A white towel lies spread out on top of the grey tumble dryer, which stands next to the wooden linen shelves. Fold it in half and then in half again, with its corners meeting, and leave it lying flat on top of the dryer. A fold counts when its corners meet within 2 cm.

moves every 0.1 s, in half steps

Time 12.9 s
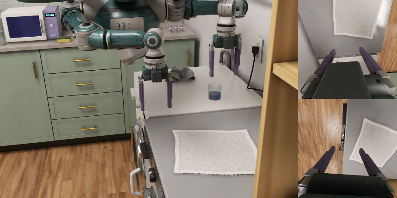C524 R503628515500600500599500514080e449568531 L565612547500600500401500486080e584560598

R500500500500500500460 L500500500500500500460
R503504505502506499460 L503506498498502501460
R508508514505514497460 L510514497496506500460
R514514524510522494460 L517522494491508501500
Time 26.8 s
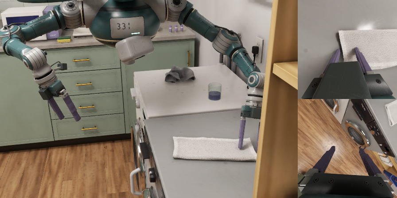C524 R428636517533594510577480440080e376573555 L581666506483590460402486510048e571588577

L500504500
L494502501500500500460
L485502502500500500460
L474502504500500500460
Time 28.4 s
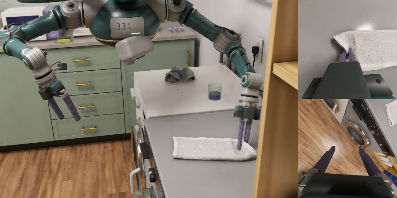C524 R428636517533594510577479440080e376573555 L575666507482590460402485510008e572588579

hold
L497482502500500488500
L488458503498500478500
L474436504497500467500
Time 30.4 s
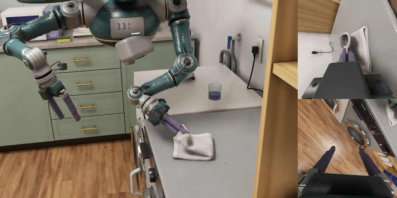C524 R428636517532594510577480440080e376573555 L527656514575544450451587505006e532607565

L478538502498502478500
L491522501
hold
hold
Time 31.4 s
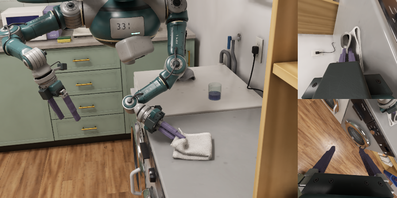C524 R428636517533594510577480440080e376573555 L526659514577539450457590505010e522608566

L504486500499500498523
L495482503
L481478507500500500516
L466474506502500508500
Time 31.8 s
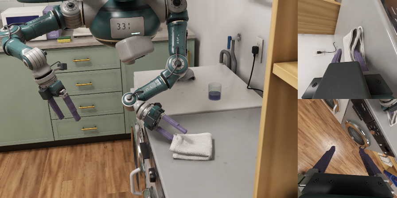C524 R428636517533594510577480440080e376573555 L525656515577538449458591504042e523608565

L458468500503500517516e500506507
L456460489502498527500e501510513
L458454481503498533507e499510514
L461448470503500536500e499502503
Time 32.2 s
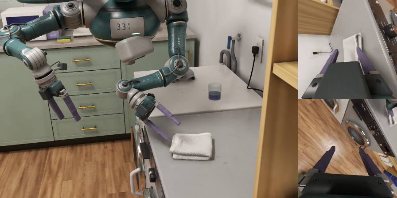C524 R428636517533594510577480440080e376573555 L516649513570552451444582506060e523609567

L465446465503500536500e495496496
L470446466503500536500e492496495
L476446472502500534500e486498499
L484452481501500529500e484504508
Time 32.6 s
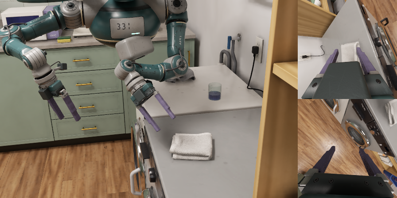C524 R428636517533594510577479440080e376573555 L510638507555569453425566508060e522608566

L492460491502500522500e481506511
L498478497501500513500e487506510
hold
hold
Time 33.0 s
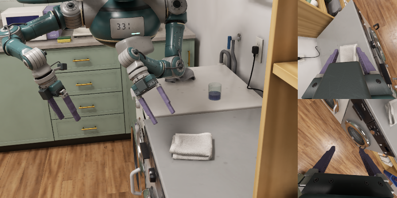C524 R428636517533594510577480440080e376573555 L509633506547575453418557509060e519609568

L500500500
hold
hold
hold
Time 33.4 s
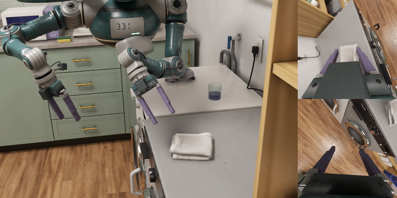C524 R428636517533594510577479440080e376573555 L509633506547575453418557509060e519609568

hold
hold
hold
hold
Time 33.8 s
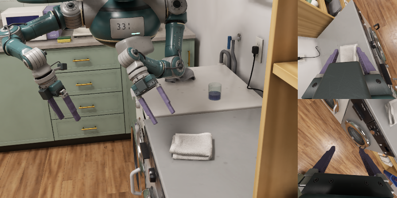C524 R428636517533594510577480440080e376573555 L509633506547575453418557509060e519609568

done
